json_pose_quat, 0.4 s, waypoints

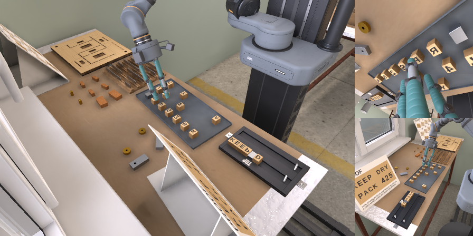R 478 -178 870, 3 47 -88, -6 -88 -48, 42. Base. Camera 948 442 1474, -48 -55 -69, -74 68 -3
{"arm": {"position": [0.478, -0.178, 0.870], "rotation": [0.245, -0.969, 0.034, -0.009], "gripper": 0.042}, "base": [0.000, 0.000, 0.000]}

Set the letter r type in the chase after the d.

{"arm": {"position": [0.481, -0.212, 0.858], "rotation": [0.243, -0.969, 0.038, -0.007]}}
